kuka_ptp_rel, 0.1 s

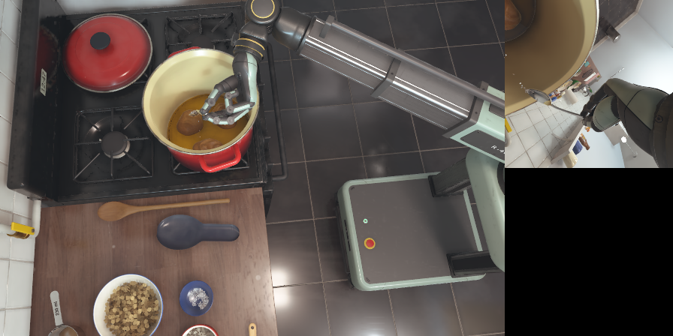R joints 30 97 156 156 79 -96 163, 789 -165 332, 85 52 7, -45 79 -42, 0, tips 14 40 124, 24 50 125, 6 53 125, -11 43 56. Torso joints 700. Camera 739 177 1059, -4 -29 -96, -100 10 1

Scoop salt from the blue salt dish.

PTP_REL {A1 -0.02, A2 -0.02, A3 -0.5, A4 -0.5, A5 0.17, A6 0.24, A7 0.09}
